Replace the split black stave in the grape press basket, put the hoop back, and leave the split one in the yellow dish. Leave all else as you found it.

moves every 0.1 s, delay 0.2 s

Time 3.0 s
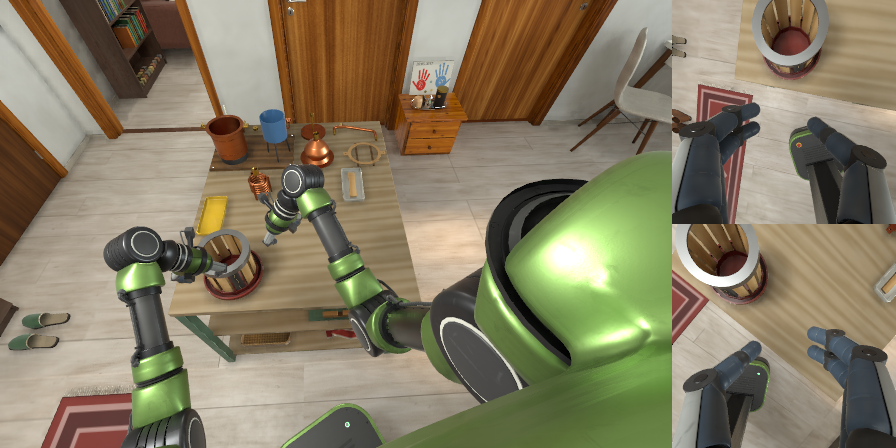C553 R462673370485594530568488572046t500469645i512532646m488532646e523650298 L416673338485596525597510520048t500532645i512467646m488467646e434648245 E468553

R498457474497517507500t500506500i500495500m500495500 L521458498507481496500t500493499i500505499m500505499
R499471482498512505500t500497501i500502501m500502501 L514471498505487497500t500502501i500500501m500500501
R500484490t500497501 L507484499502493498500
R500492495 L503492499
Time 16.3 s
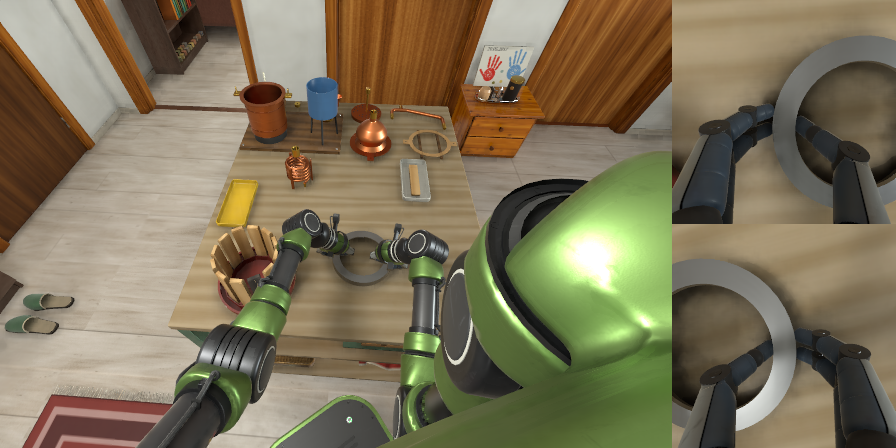C553 R540702363507594533598500480020t500482645i512520646m488520646e539656256 L500702372507594534598500480020t500519644i512481647m488481646e461628274 E468553

hold
Li500498500
hold
Rt500500501m500502501
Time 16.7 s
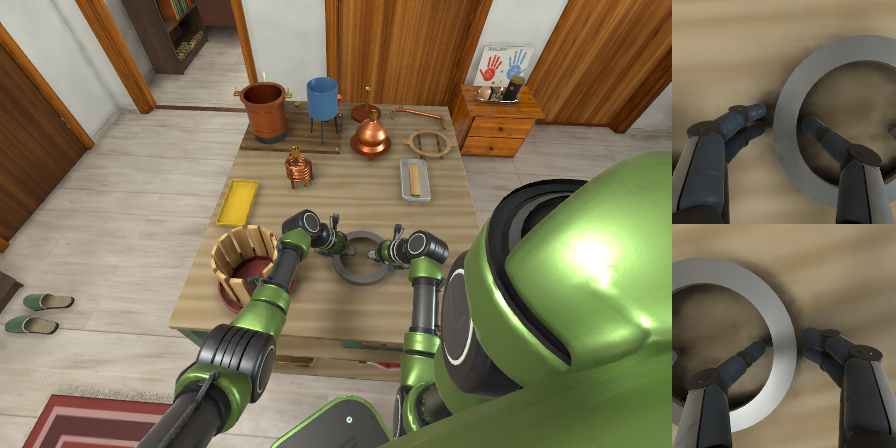C553 R540702363507594533598500480042t500470645i512529646m488529646e539656256 L500702372507594533598500480042t500530645i512471647m488471646e461628274 E468553

hold
R500497499 L499495499
R500494499 L499489499
R500488499 L499480498501501501500
R500482500 L499473497503504502500t500497500i500504500m500503500
R501477503m500499500 L498469496508510504500t500496500i500505500m500504500
R503474507t500496500i500504501m500503500 L497468495513517507500t500496500
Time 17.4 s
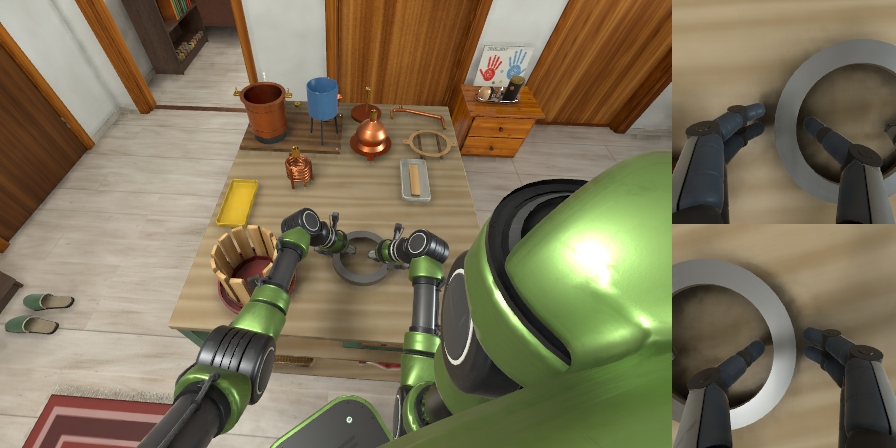C553 R540701363507594533598500480043t500470646i512529646m488530647e539656256 L500700372507594534598500480043t500531645i512471647m488471646e461629274 E468553

R506474514t500495500m500504500 L494468491520527512500t500498500m500501500
R509476521499499501500i500504500 L491466489527535516500t500491498i500507498m500506499
R512477530498499501500 L488463485532541520500t500498500i500502500m500501500
R515476538497498501500 L486459483534544522500t500493498i500506498m500506499
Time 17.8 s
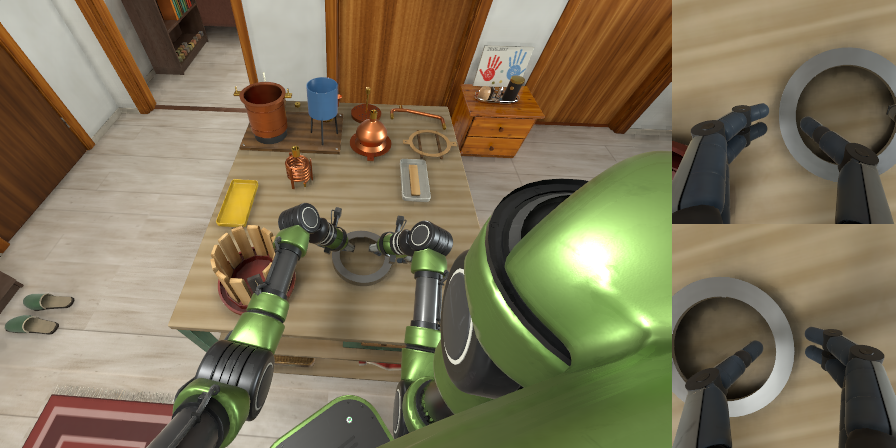C553 R540694365507594533598500480048t500467646i512532647m488532647e539657259 L499690371507590543593509466035t500527645i512476647m488474646e460634268 E468553

R518474544497498500500 L485455481535546524500t500503501i500497501m500499501
R520473548496498500500 L484453480536547525500
R521471550496498500500 L484452479536547525500
R521471550496497501500 L483451478535548526500
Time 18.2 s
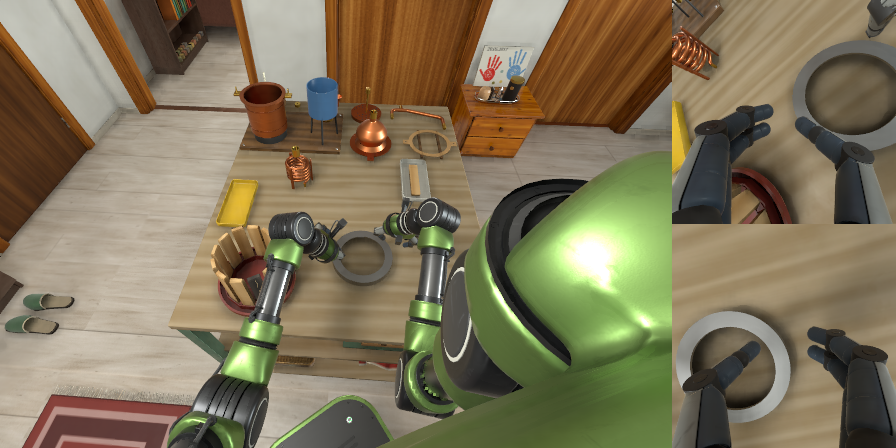C553 R545687376505595531598500482052t500465646i512534647m488534647e542657274 L495678367515572568564545438025t500521644i512480645m488478646e457643256 E468553

R521470550497497501500 L483453478534548528500
R521469550497497501500 L482455477533549529500
R522469550497498500500 L480461476532549530500
R522468550496498500500 L476467474531549532500
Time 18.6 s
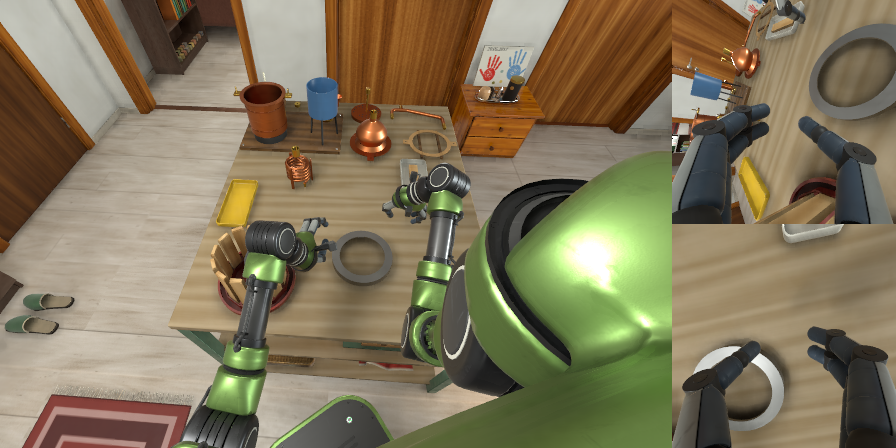C553 R551678392504596527599500485052t500465646i512534647m488534647e547653295 L490662361537550579514580442031t500525645i512476647m488476647e454648247 E468553

R522468549496498500500 L472475472530549533500
R521467549496497501500 L467483469529549535500
R521466548497497501500 L461491467528549536500
R521465547497498501500 L456499465527549538500
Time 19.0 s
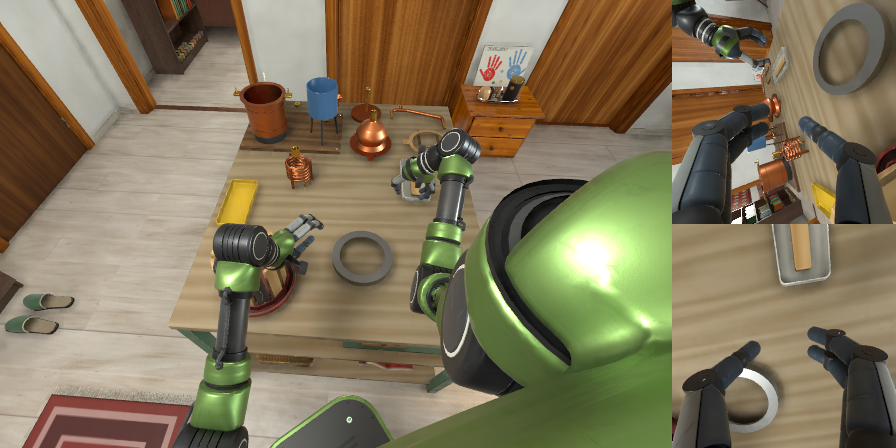C553 R558669408503597523599500487052t500465646i512534647m488534647e553643314 L484651353561541568463590479032t500525645i512476647m488476647e450651242 E468553

R521465546497498500500 L450507464526548539500
R521464546497498500500 L446513463526547540500
R520465543 L441518463525545540500
R519467539499499500500 L440519464524543540500
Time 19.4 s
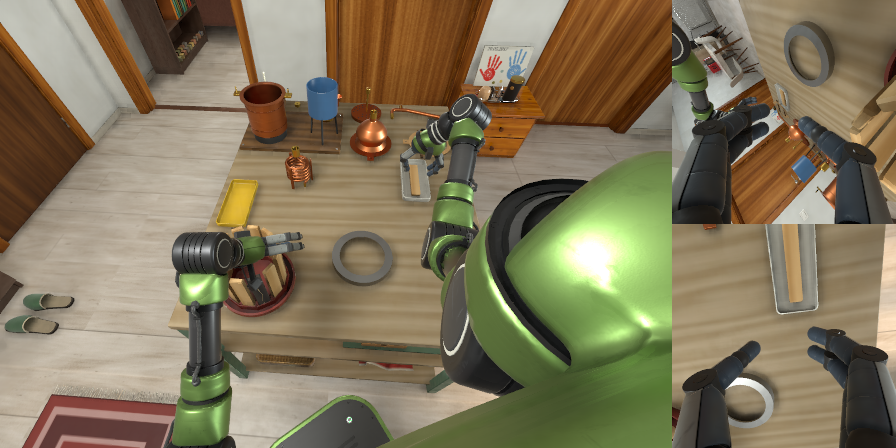C553 R564659423501598519599501490052t500465646i512534647m488534647e559629331 L472649343573551544433567532032t500525645i512476647m488476647e446652237 E468553

R515472531 L444519469522538536500
R512476525500499500500 L451516474519533532500
R508482517 L463511482515524524500
R506487511 L474507487510517517500
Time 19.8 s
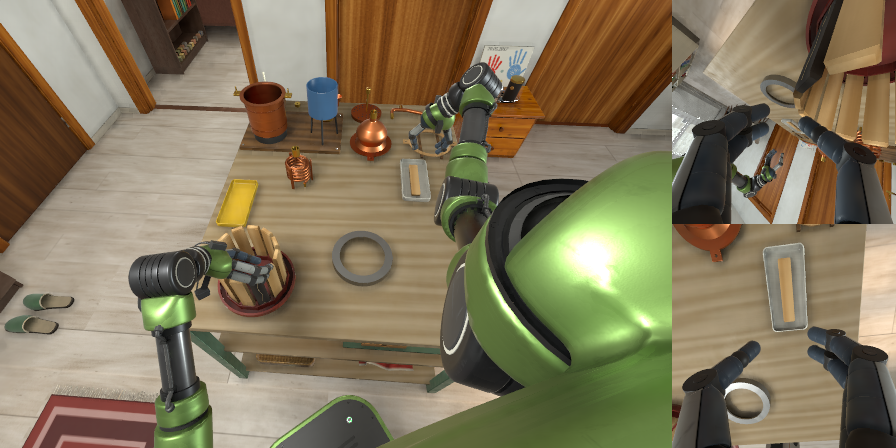C553 R571649436501599516600501491052t500465646i512534647m488534647e564611344 L454655331564572527440525576032t500525645i512476647m488476647e443654229 E468553

R503493505 L485504493506509510500
hold
hold
hold
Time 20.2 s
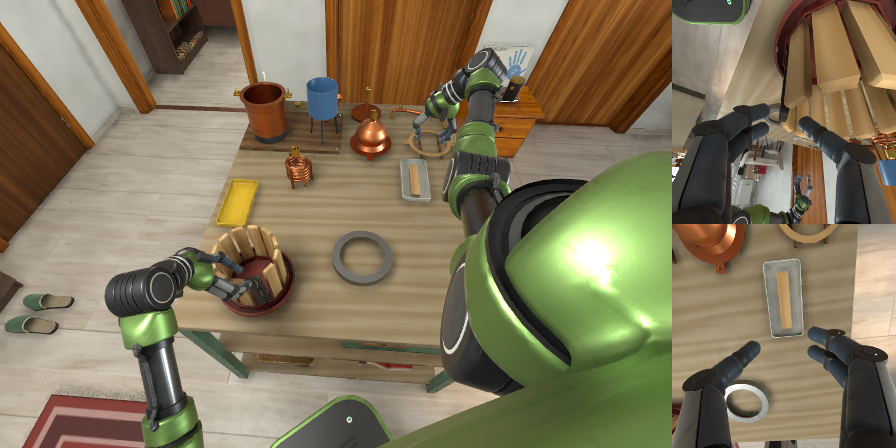C553 R573645441500599516600501492052t500465646i512534647m488534647e565601349 L444659327553581524456502590032t500525645i512476647m488476647e442655225 E468553

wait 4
R499498498
hold
hold
R499498498
hold
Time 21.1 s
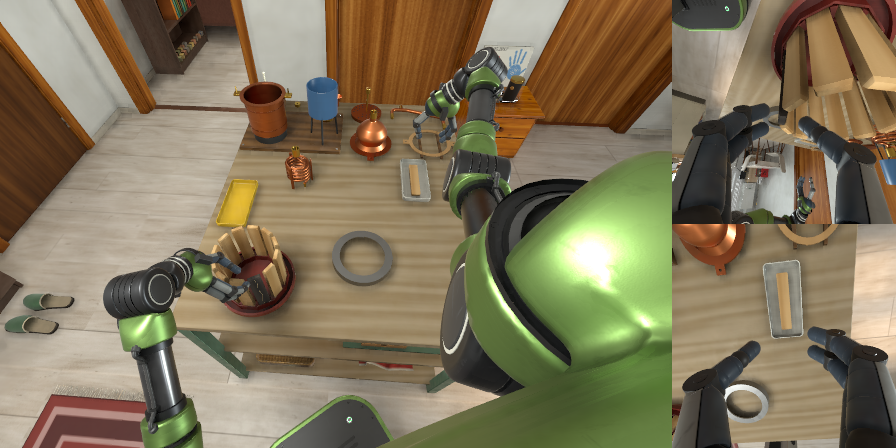C553 R573645442501599516600501492052t500465646i512534647m488534647e565601349 L443659327552582525457500590032t500525645i512476647m488476647e442655224 E468553

hold
L501501499
L503504500
L507510501
L511516503500501500500
L513519504
L514520504t500497500i500504500m500504500
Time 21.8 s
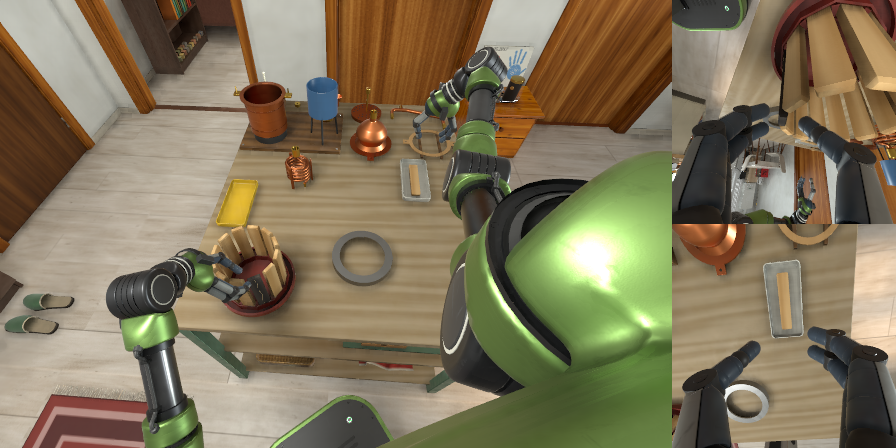C553 R573645442501599516600501492052t500465646i512534647m488534647e565601349 L444660327552582525457500590032t500525645i512476647m488476647e442656224 E468553

L511517503t500496500i500505500m500505500
L508512502t500496500i500505500m500505500
L504507501t500496500i500505500m500505500
L501502500501500500500t500496500i500505500m500505500
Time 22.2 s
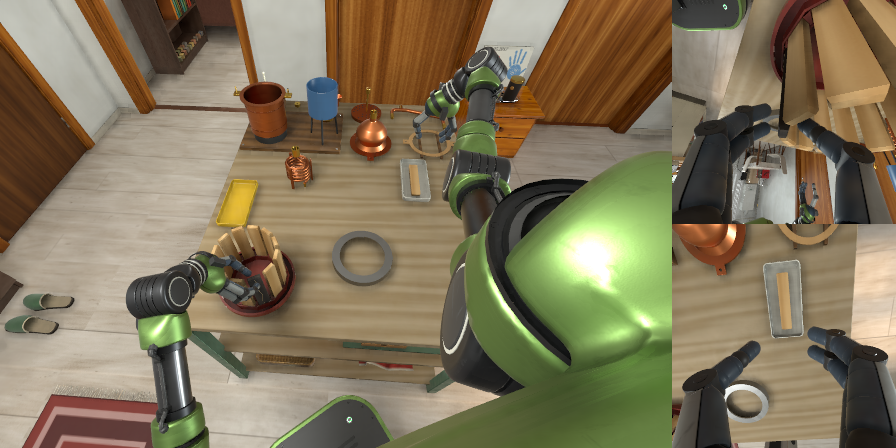C553 R573645442501599516600501492052t500465646i512534647m488534647e565601349 L448666329552582524458500591027t500523645i512479647m488479647e444656222 E468553

Lt500496500i500505500m500505500
Lt500496500i500505500m500505500
Lt500496500i500505500m500505500
Lt500496501i500505500m500505500
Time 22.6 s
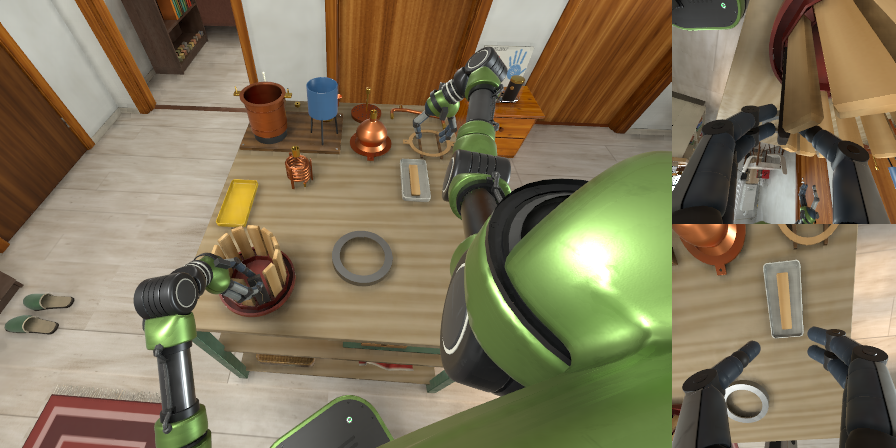C553 R573645442501599516600501492052t500465646i512534647m488534647e565601349 L449668329552582524458500591016t500518645i512485647m488484647e444656222 E468553

Lt500496501i500505500m500505500
L500500499t500497499i500504499m500503499
L500499499t500488493i500510495m500510495
L500497499t500479489i500516492m500516492
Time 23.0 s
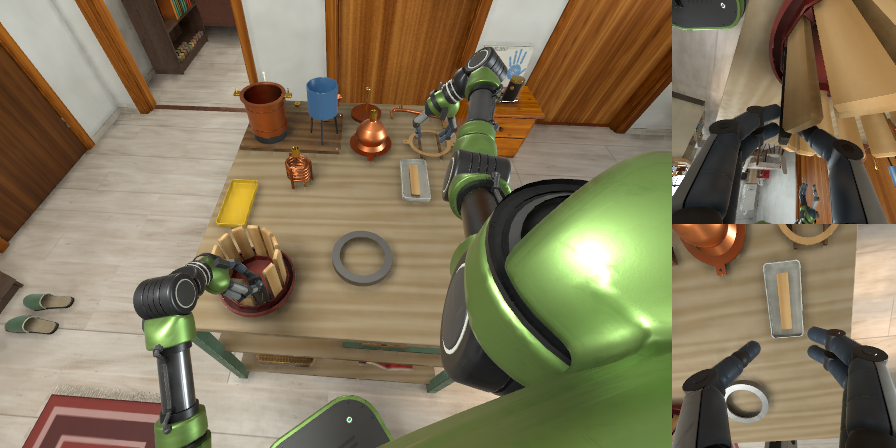C553 R573645442501599516600501492052t500465646i512534647m488534647e565601349 L449668329552582524458500591009t500515646i512489647m488489647e444656221 E468553

L500491499t500477487i500518491m500518491
L500482499
L500474498t500478489
L500470497i500518491
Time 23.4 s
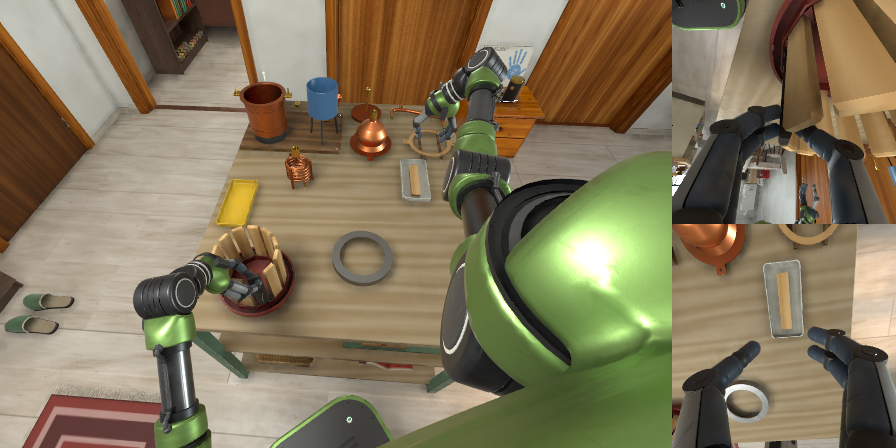C553 R573645442501599516600501492052t500465646i512534647m488534647e565601349 L449667329552582524458500591006t500513644i512490646m488490646e444656222 E468553

L501472495
L504478489
L508486484499500498500
L512491483498497494500
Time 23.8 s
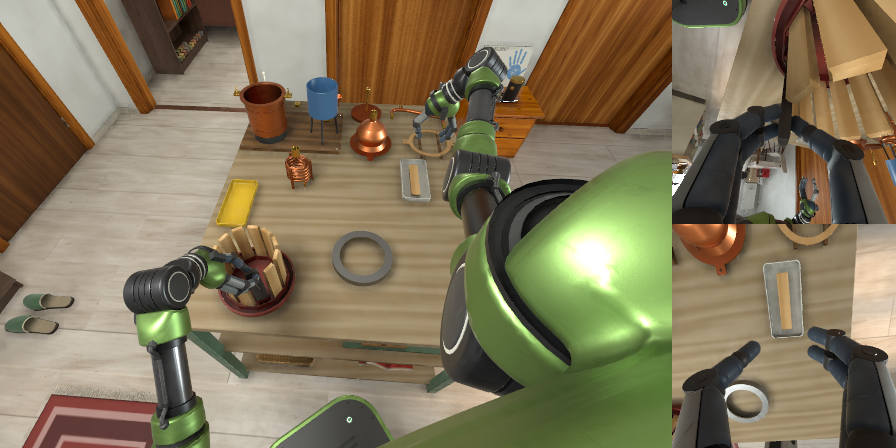C553 R573645442501599516600501492052t500465646i512534647m488534647e565601349 L449659329552582525458500591006t500513644i512490646m488490646e443655225 E468553

L514492487495493489500
L515490498491487480500
L514488511486482471500
L511485524481476463500
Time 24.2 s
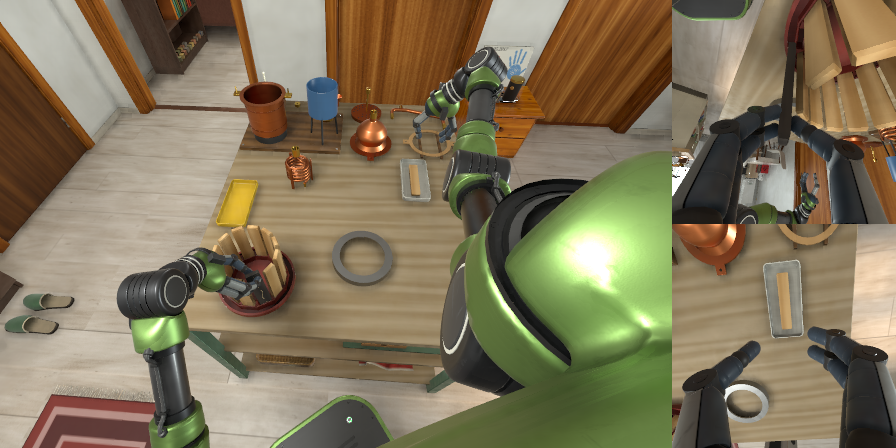C553 R573645442501599516600501492052t500465646i512534647m488534647e565601349 L452656325555580524455503589006t500513644i512490646m488490646e444656223 E468553

L507484534477471457500
L501483541475467455500
L496483545474465454500
L488484549472463454500
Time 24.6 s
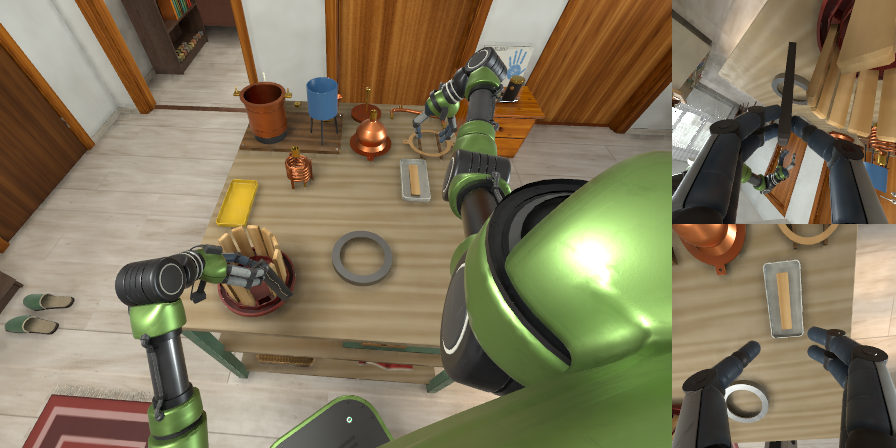C553 R573645442501599516600501492052t500465646i512534647m488534647e565601349 L457651330574561527443536574006t500513644i512490646m488490646e442654229 E468553

L482486552471463455500
L475488555470462455500
L470490557470462456500
L465493558469461457500
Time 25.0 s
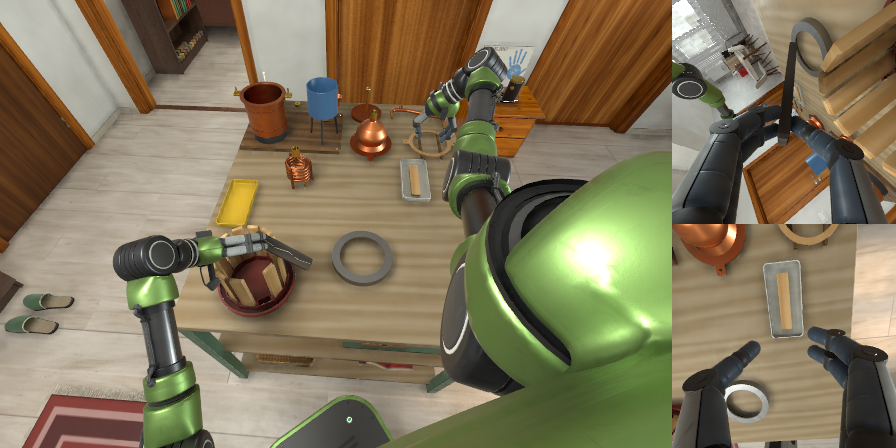C553 R573645442501599516600501492052t500465646i512534647m488534647e565601349 L455646346584531544452580535006t500513644i512490646m488490646e438651239 E468553

L462495558468461457500
L460497557467461458500
L459498556466461458500
L459500555466461458500
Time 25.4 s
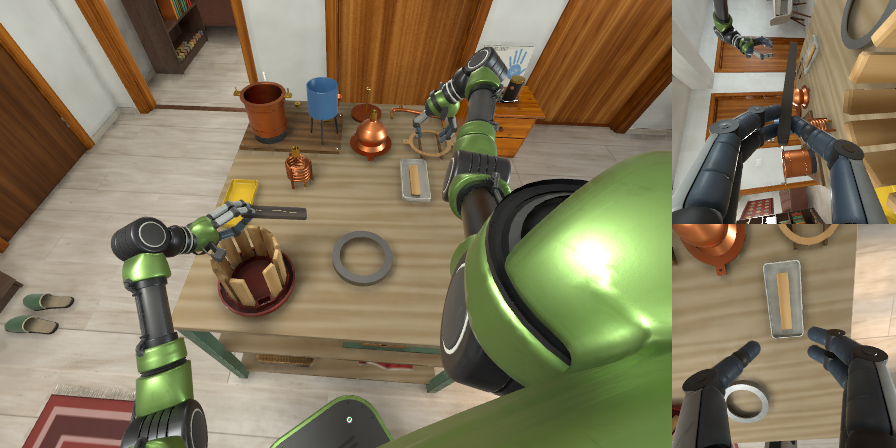C553 R573645441501599516600501492052t500465646i512534647m488534647e565601349 L445643365570513570490599492006t500513644i512490646m488490646e433646249 E468553

L460501554465461458500
L461503552465462458500
L462503549465462458500
L464502546465462458500
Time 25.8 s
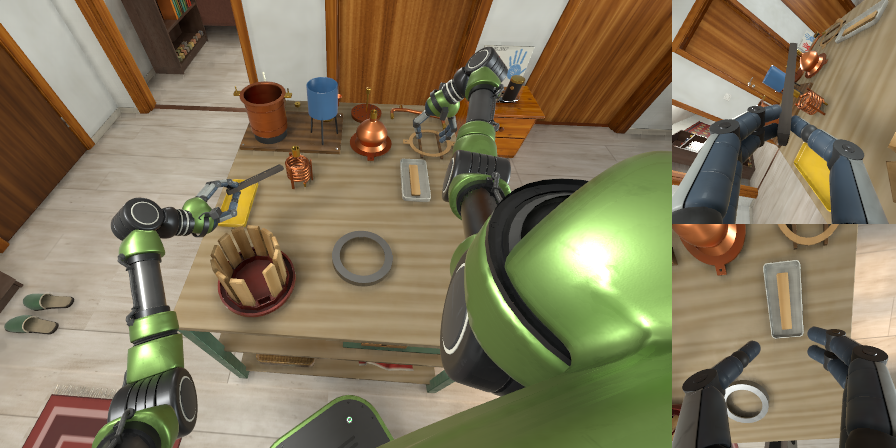C553 R573645441501599516600501492052t500465646i512534647m488534647e565601348 L432643383543516589543583464006t500513644i512490646m488490646e428639260 E468553

L467501543465463459500
L471500537469466463500
L475499530473470468500
L482498520480476476500
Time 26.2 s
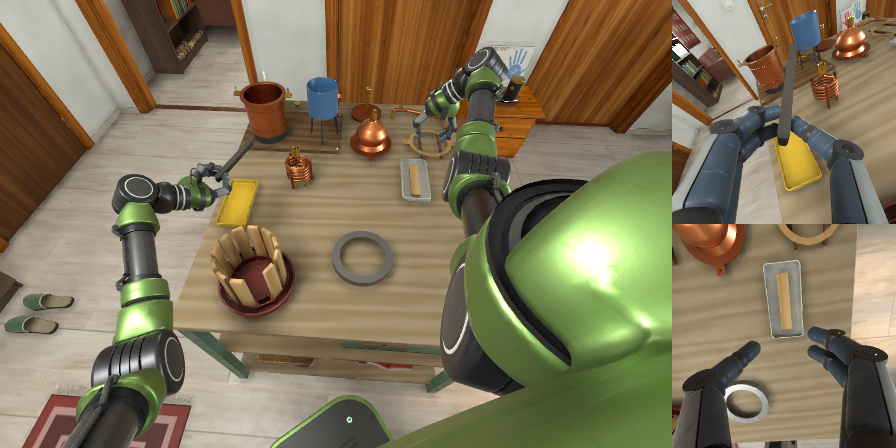C553 R573645441501599516600501492052t500465646i512534647m488534647e566602348 L419644399517538591587538468006t500513644i512490646m488490646e424627272 E468553

L487497512486483484500
L493498505492490491500
hold
hold
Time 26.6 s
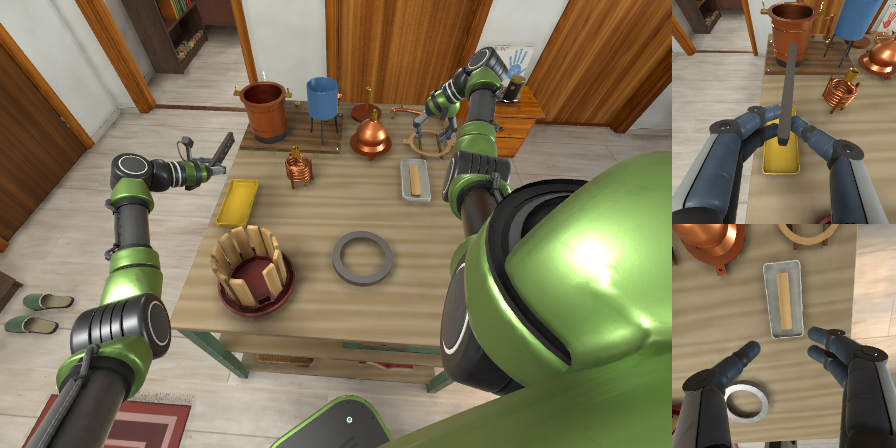C553 R573645441501599516600501492052t500465646i512534647m488534647e566602348 L412645407506557582599504489006t500513644i512490646m488490646e420615281 E468553

hold
hold
hold
hold
L500498498
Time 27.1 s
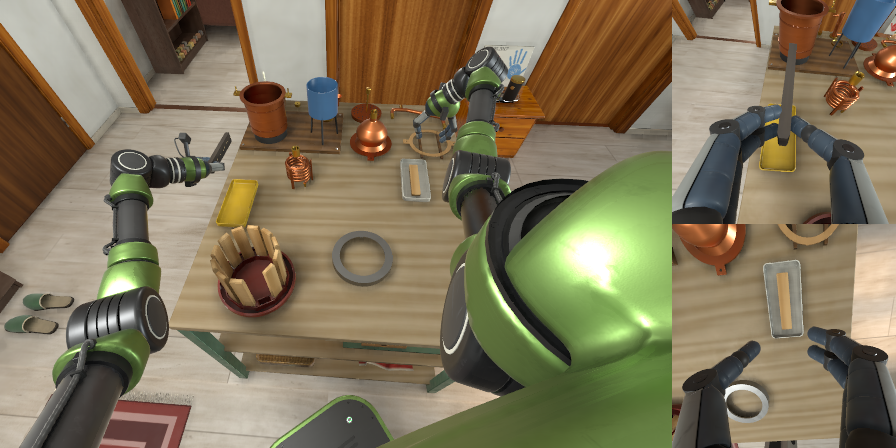C553 R573645441501599516600501492052t500465646i512534647m488534647e566602348 L412645408505559580600500493006t500513644i512490646m488490646e420613282 E468553

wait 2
R499500498 L499499498
R499504498e499501502 L499503498e499502502
R499510498e499508502 L499510498e499508502
R500518498e499516502 L500518498e500517502
R500525498e499522502 L500526498e500522502
R500532498e499526501 L500532498e500525502
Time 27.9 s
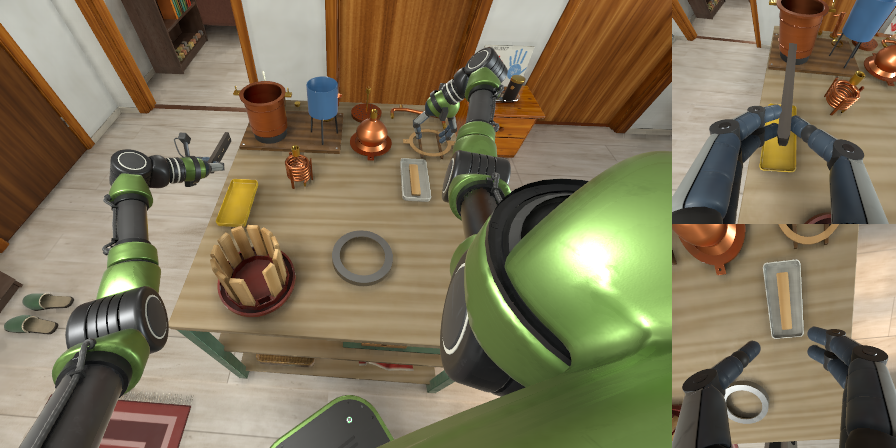C553 R573645441501599516600501492052t500465646i512534647m488534647e565602348 L411645408505559580600500493006t500513644i512490646m488490646e420613282 E468553

R500533498e499527501 L500533498t500480490i500519490m500518491e500526502
R499531498e499527501 L500531498e500526502
R499528498e499526502 L500529498e500526502
R499528498e499526502 L500528498e500526502
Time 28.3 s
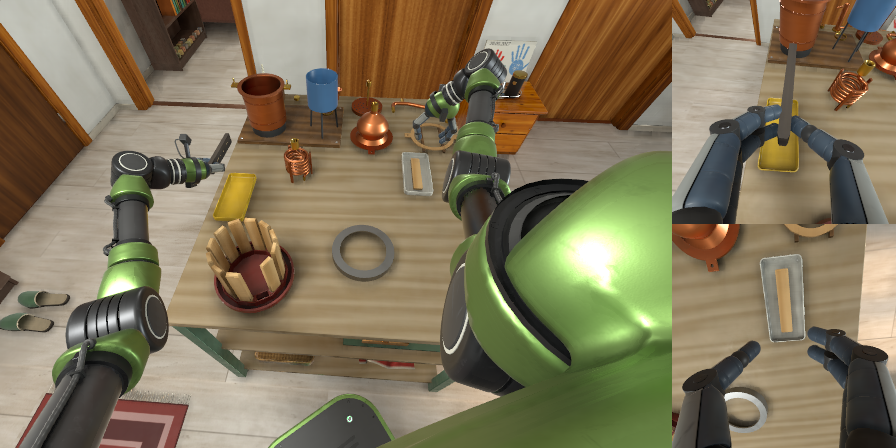C553 R573646441501599516600501492052t500465646i512534647m488534647e566602348 L411646408505559580600500493006t500513644i512490646m488490646e420613282 E468553

R499528498e499526502 L500528498e500526502
R500528498e499526502 L500528498e500526502
R500528498e499526502 L500528498e500526502
R500528498e499526502 L500528498e500526502
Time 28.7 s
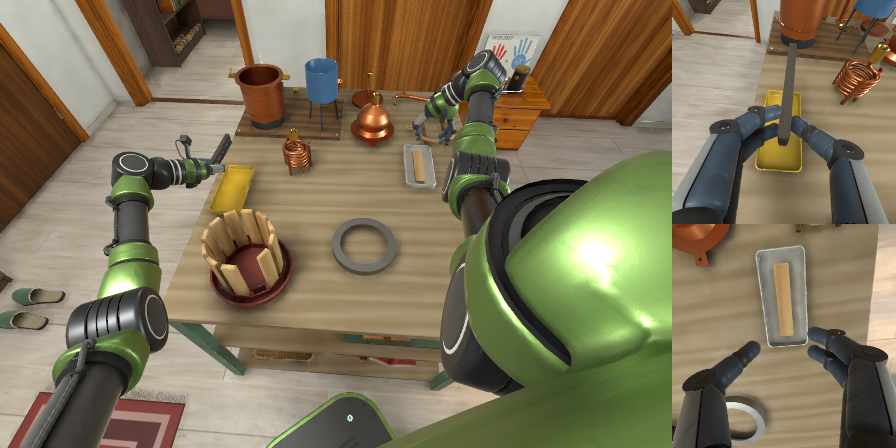C553 R573646441501599516600501492052t500465646i512534647m488534647e565602348 L411646408505559580600500493006t500513644i512490646m488490646e420613282 E468553

R500527498e499526502 L500528498e500526502
R499528498e499526502 L500528498e500526502
R499527498e499526502 L500528498e500526502
R499527498e499526502 L500528498e500526502
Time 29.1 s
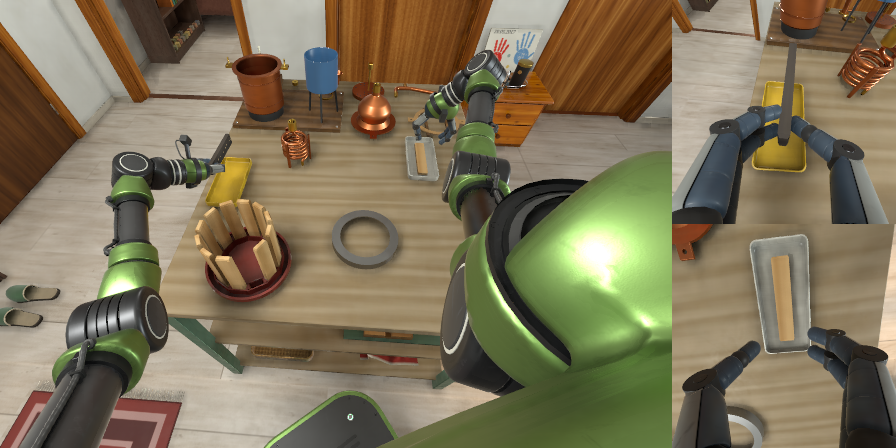C553 R573647441501599516600501492052t500465646i512534647m488534647e565602348 L411646408505559580600500493006t500513644i512490646m488490646e420613282 E468553

R500527498e499526502 L500527498e500526502
R500526498e500525502 L500526498e500526502
R500522498e500524502 L500522498e500526502
R500515498e500519502 L500516498e500520502
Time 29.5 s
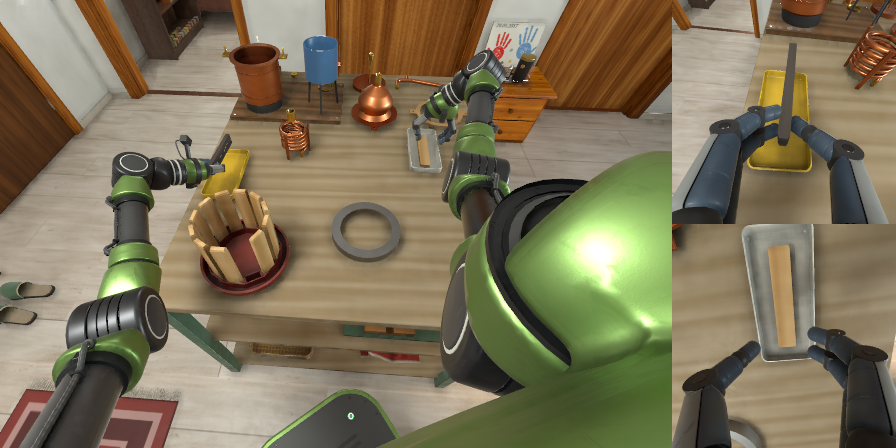C553 R573646441501599516600501492052t500465646i512534647m488534647e565602348 L411647408505559580600500493006t500513644i512490646m488490646e420613282 E468553

Le500512502
R499502498
hold
hold
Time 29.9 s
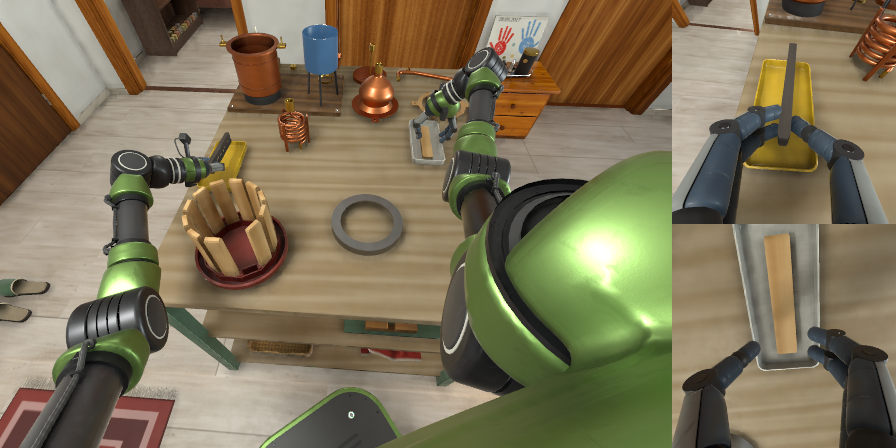C553 R573645441501599516600501492052t500465646i512534647m488534647e566601348 L411645408505559580600500493006t500513644i512490646m488490646e420613282 E468553

hold
R500500498
R500502498 L500502499
R500506498 L500505498501499501500
R500514497500500499500 L500512498501498501500
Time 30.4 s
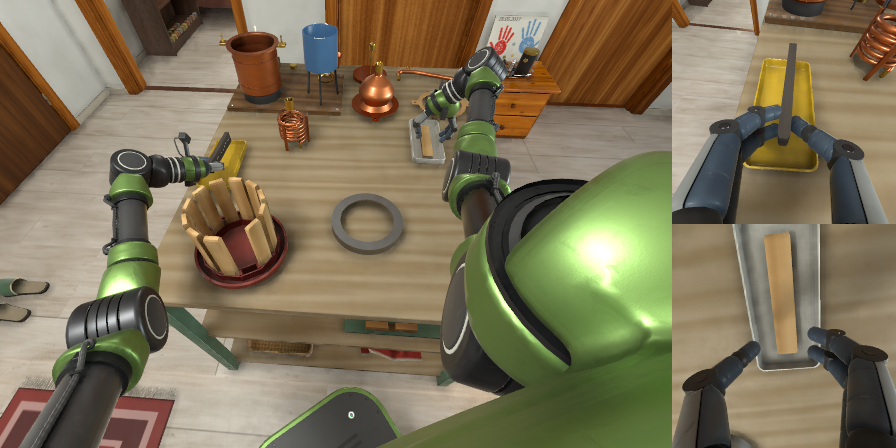C553 R573645441501599516600501492052t500465646i512534647m488534647e565601348 L411645408505559580600500493006t500513644i512490646m488490646e420613282 E468553

R500521497 L501519498501497502500
R500526496 L501522498501497502500
R500527497 L501522498501497502500
R499523497 L500517498
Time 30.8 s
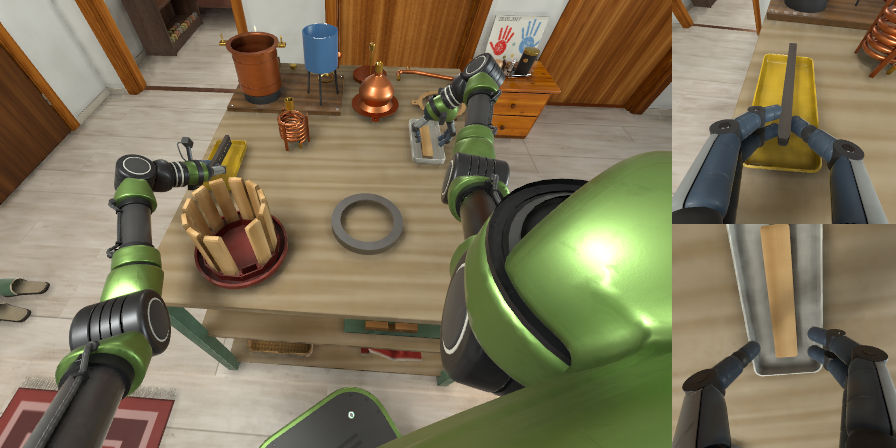C553 R573649441501599516600500492052t500465646i512534647m488534647e565603348 L411649408503559581600502495006t500513644i512490646m488490646e421614282 E468553

R500516497500500500500 L500512498501498501500
R499509497
hold
Rm500502500
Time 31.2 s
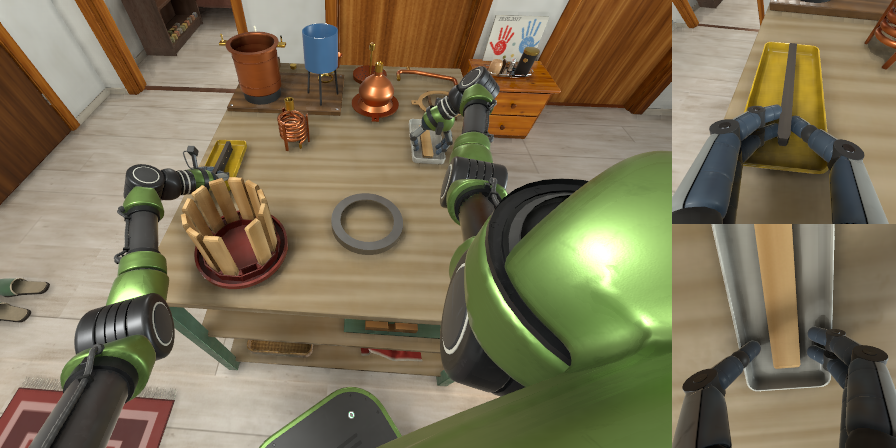C553 R573656441501599516600500492051t500465646i512534647m488533647e565604347 L412654408500558581600503498006t500513644i512490646m488490646e422616281 E468553

Rt500504500i500496500m500496500 Lt500485493i500515493m500514493
Rt500512500i500488500m500488500 Lt500495498i500505498m500505498
Rt500512500i500488500 Lt500501500i500499500m500499500
Rt500504500i500496500m500496500 Lt500502500i500498500m500498500
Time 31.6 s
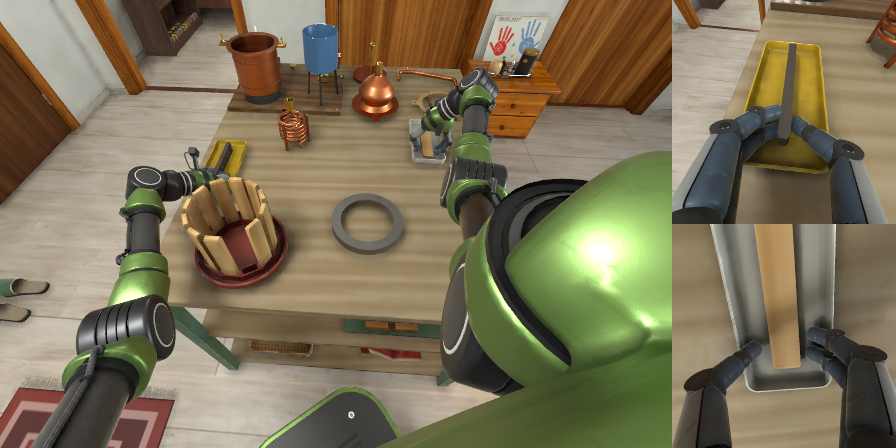C553 R573657441502599516600499492046t500468646i512532647m488530646e565604348 L412655408499558582600503498006t500513644i512490646m488490646e422617281 E468553

Rt500510497i500493498m500492498 Lt500503500i500497500m500497500
Rt500518493i500486496m500485496 Lt500503500i500496500m500496500
Rt500524490i500481494m500480494 Lt500508500i500491500m500491500
Ri500481494m500480494 Lt500506501
